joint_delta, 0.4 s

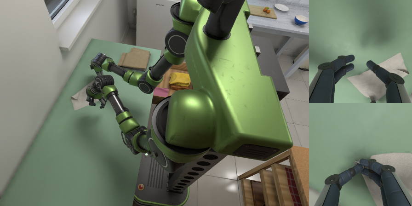R joints 21 15 78 -21 -53 -149, 592 -458 174, 6 -6 -100, -70 71 -9, 0, tips 0 -4 141, 12 7 144, -12 6 144. L joints -49 21 83 -29 -77 -132, 493 -166 250, 0 0 -100, 100 0 0, 28, tips 0 23 146, 12 -22 146, -12 -22 146. Torso joints 657. Base. Camera 153 419 1190, 0 -58 -82, -99 -14 9

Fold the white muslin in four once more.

R484491512489491517500t500511495i500490495m500490495 L511484523506499487500t500500500i500500500m500500500 B500488500
